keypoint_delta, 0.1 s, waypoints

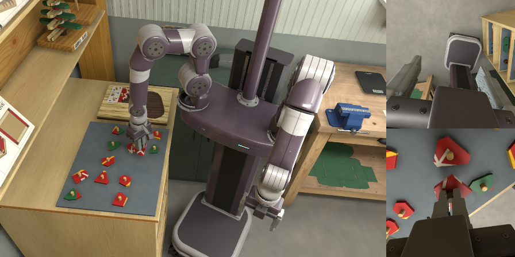R -147 1049 894, 0 100 -2, 66 1 75, 10. L 264 892 490, 0 100 0, -89 0 45, 94. Base. Camera 1127, 5 72 69, 100 -7 0

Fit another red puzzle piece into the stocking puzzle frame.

R478503590501499518497499489 L501500500499500499499500499 B500500500
